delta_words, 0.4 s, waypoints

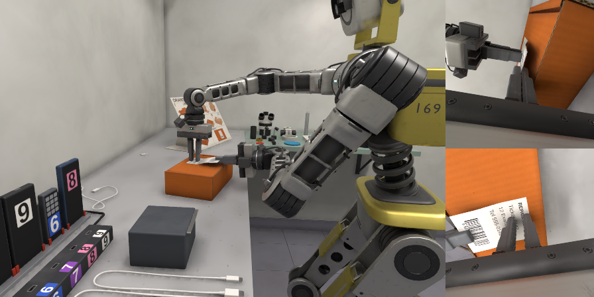R -92 264 971, 0 100 0, -96 0 29, 14. L -5 263 945, -95 10 29, 10 99 -3, 0. Base. Camera 354, 1 23 97, 100 -2 0

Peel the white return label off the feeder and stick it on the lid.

R right 1 down 6 close 1 L up 4 open 15 B500500500
